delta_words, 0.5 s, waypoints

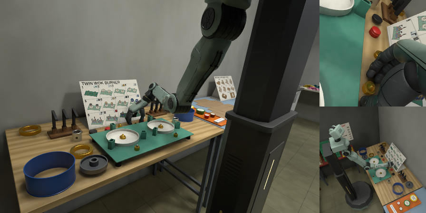R -112 484 1111, 0 100 0, -93 0 -37, 38, tips 20 27 149, 31 85 150, 8 84 150, -13 48 80. Base. Camera 503, 3 30 95, 99 -10 0

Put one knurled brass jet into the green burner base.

R up 1 tipaway 1 close 13t500506500i500493500m500492500r500500500 B500500500
